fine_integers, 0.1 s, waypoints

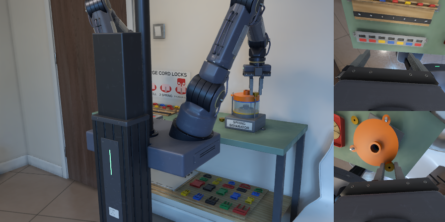R 427 -248 174, 0 0 -100, 52 -85 0, 27. L 332 415 197, 0 0 -100, 0 -100 0, 110. Base. Camera -914 -741 442, 78 57 -24, 58 -81 -2
42693,-24792,17450,30220,8523,35,2661,33198,41540,19664,31409,2,-38,11000,0,0,0

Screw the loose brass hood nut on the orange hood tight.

42535,-24806,17478,31374,959,32,2175,33193,41531,19674,31413,3,-18,11000,76,70,0
